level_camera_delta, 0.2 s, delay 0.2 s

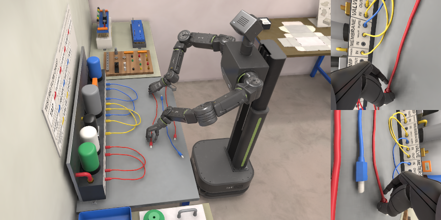R -46 1267 1485, -35 82 46, -80 0 -60, 11, tips 12 23 104, 13 56 105, 5 36 62, -8 34 55, -18 33 50. L -36 1267 1053, -8 82 -57, 99 0 -15, 12, tips 12 -22 104, 12 -57 105, 5 -37 62, -8 -34 56, -18 -33 50. Base. Camera 1279, 3 69 72, 100 -4 0

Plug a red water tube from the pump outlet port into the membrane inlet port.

R499501500500500500489t502519494i502483494m500500497r500500497l501501498 L500501500500500500496t501496500i501505500m500500500r500500499l500500500
